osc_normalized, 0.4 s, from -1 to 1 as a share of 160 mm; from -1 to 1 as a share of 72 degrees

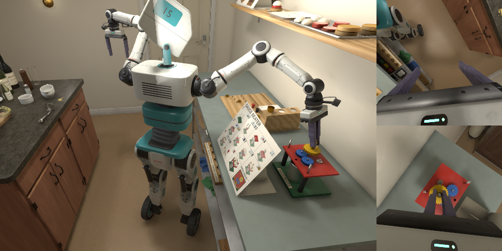R -44 -773 212, -20 -27 -94, -80 60 0, 17. L 329 501 384, 0 0 -100, 0 100 0, 128. Base. Camera -961 -508 835, 77 29 -56, 35 -94 -1

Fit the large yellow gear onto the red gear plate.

[-0.095, -0.135, -0.041, 0.000, 0.000, 0.000, 1.00, 0.000, 0.000, 0.000, 0.000, 0.000, 0.000, -1.00, 0.000, 0.000, 0.000]
